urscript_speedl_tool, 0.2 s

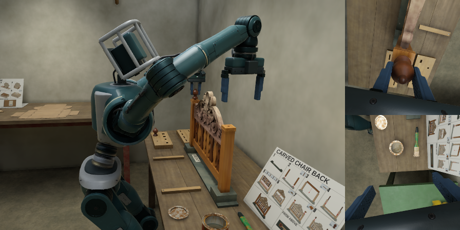R 219 157 795, 0 100 0, 94 0 34, 110. L 154 306 1649, 0 100 0, -98 0 -18, 37. Base. Camera 1419, 1 27 96, 100 -2 0

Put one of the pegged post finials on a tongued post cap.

speedl(in_tool([0.000, 0.000, 0.000, 0.00, 0.00, 0.00]), a=5) # right
rq_move(0) # right
speedl(in_tool([0.000, 0.000, 0.029, 0.00, 0.00, 0.00]), a=5) # left
rq_move(193) # left
set_base([0.000, 0.000, 0.00])
